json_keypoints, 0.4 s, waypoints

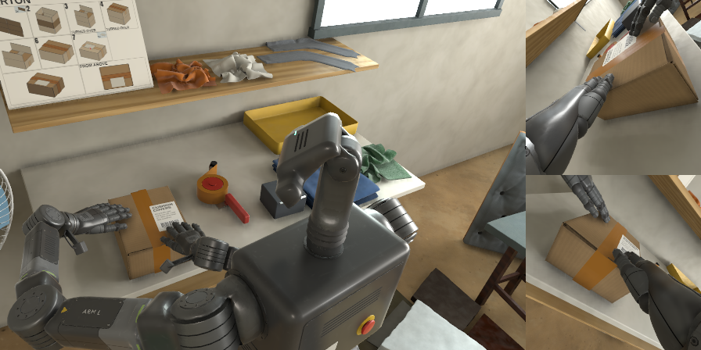R 412 44 867, 23 -5 -97, 96 -13 24, 30, tips 55 104 75, 27 143 97, 4 154 101, -18 145 98, -40 123 85. L 599 203 868, 19 -18 -97, -25 94 -23, 29, tips 56 -104 74, 27 -143 97, 4 -153 102, -18 -145 97, -40 -123 85. Base. Camera -330 449 1805, 60 -53 -60, -60 -79 10
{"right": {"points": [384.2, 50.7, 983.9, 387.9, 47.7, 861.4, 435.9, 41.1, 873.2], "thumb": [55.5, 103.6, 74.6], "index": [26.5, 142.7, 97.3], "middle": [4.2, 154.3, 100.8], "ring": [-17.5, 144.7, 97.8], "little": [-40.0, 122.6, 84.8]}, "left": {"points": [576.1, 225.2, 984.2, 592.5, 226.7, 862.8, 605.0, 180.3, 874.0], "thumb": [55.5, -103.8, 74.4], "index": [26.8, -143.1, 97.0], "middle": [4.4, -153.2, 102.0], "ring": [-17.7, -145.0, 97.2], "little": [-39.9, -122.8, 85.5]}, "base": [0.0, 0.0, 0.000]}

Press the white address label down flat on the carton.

{"right": {"points": [383.1, 50.2, 999.3, 389.9, 46.6, 877.5, 433.5, 40.6, 888.5], "thumb": [55.6, 103.5, 74.7], "index": [26.1, 140.1, 100.2], "middle": [5.1, 147.2, 108.8], "ring": [-17.6, 145.9, 96.0], "little": [-40.1, 122.6, 84.8]}, "left": {"points": [576.4, 225.1, 1001.0, 592.4, 226.8, 880.0, 603.7, 185.0, 889.0], "thumb": [54.9, -104.2, 74.6], "index": [26.9, -137.4, 102.8], "middle": [4.7, -148.3, 107.5], "ring": [-17.8, -145.0, 97.3], "little": [-39.9, -122.7, 85.6]}, "base": [-0.2, 0.0, 0.000]}
